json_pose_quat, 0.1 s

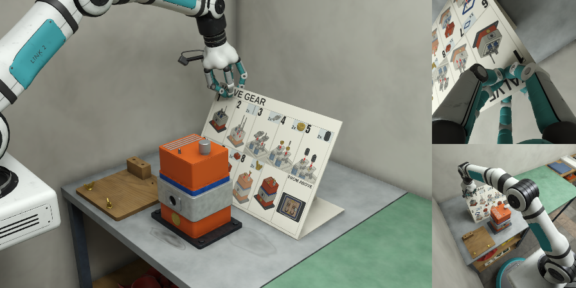R 793 137 255, 24 -2 -97, 97 -8 24, 25, tips 0 -9 145, 12 -3 146, 14 21 147, -13 25 148, -10 -1 146. Base. Camera -161 -920 755, 59 69 -42, 75 -66 -1
{"arm": {"position": [0.793, 0.137, 0.255], "rotation": [0.088, 0.729, 0.674, 0.080], "gripper": 0.025, "thumb": [0.000, -0.009, 0.145], "index": [0.012, -0.003, 0.146], "middle": [0.014, 0.021, 0.147], "ring": [-0.013, 0.025, 0.148], "little": [-0.010, -0.001, 0.146]}, "base": [0.000, 0.000, 0.000]}

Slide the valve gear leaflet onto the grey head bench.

{"arm": {"position": [0.793, 0.138, 0.255], "rotation": [0.090, 0.729, 0.673, 0.082], "gripper": 0.010, "thumb": [0.000, -0.009, 0.144], "index": [0.013, 0.001, 0.145], "middle": [0.011, 0.016, 0.145], "ring": [-0.012, 0.016, 0.144], "little": [-0.011, 0.001, 0.146]}}
